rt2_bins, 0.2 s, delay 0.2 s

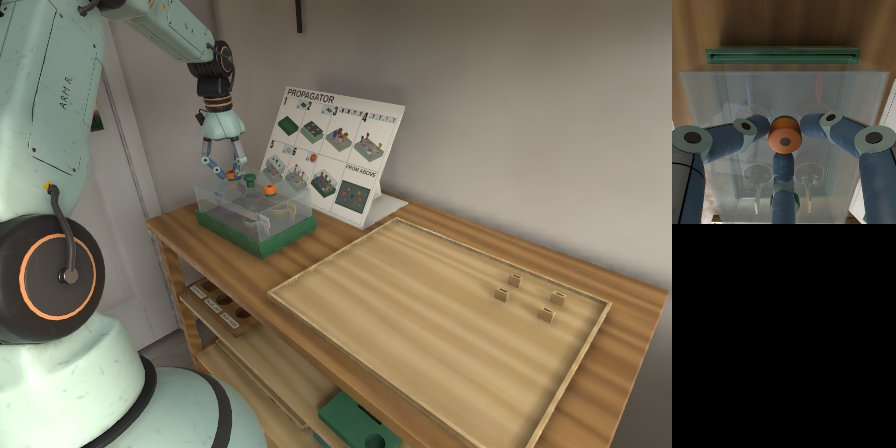R 336 -446 127, -1 -2 -100, -43 -90 2, 28, tips 0 -22 146, 20 11 146, -19 10 146. Base. Camera -474 -19 474, 63 -60 -49, -70 -72 -3

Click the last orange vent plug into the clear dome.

0 128 128 130 128 128 128 185 128 122 128 132 131 127 124 131 128 128 128 128
